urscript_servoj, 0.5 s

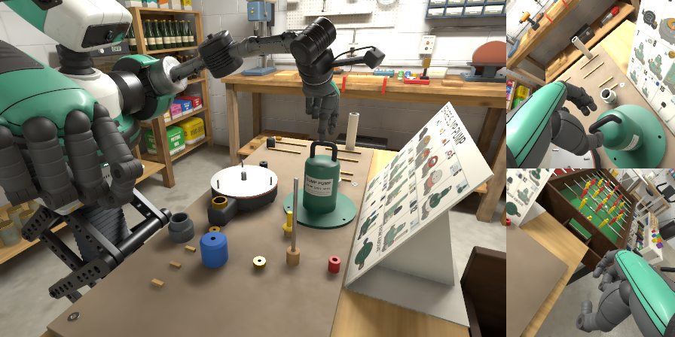R joints 106 70 -59 96 82 -91 20, 538 -359 1125, 0 0 -100, 100 7 0, 25, tips 16 19 106, 16 74 108, 6 43 74, -10 40 66, -21 39 60. L joints 122 5 -110 43 85 -113 116, 640 154 1039, 0 0 -100, -1 -100 0, 35, tips 15 -22 124, 24 -72 125, 6 -72 125, -10 -40 66, -21 -39 60. Torso joints 189. Base. Camera 753 -484 1254, -38 82 -43, 91 41 -3
servoj([1.8587, 1.2157, -1.0347, 1.6822, 1.4295, -1.5887, 0.3565]) # right
rq_move(189) # right
set_thumb([0.016, 0.019, 0.106]) # right
set_index([0.016, 0.074, 0.108]) # right
set_middle([0.006, 0.043, 0.074]) # right
set_ring([-0.010, 0.040, 0.066]) # right
set_little([-0.021, 0.039, 0.060]) # right
servoj([2.1340, 0.0787, -1.9197, 0.7434, 1.4760, -1.9793, 2.0325]) # left
rq_move(161) # left
set_thumb([0.015, -0.022, 0.124]) # left
set_index([0.024, -0.072, 0.125]) # left
set_middle([0.006, -0.072, 0.125]) # left
set_ring([-0.010, -0.040, 0.066]) # left
set_little([-0.021, -0.039, 0.060]) # left
set_torso([0.189])
set_base([0.000, 0.000, 0.0000])

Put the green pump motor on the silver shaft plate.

rq_move(190) # right
set_thumb([0.016, 0.020, 0.106]) # right
set_index([0.016, 0.075, 0.108]) # right
servoj([2.1028, 0.1152, -1.9130, 0.8084, 1.4684, -1.9585, 2.0899]) # left
set_ring([-0.010, -0.040, 0.067]) # left
set_base([0.000, 0.000, -0.0003])
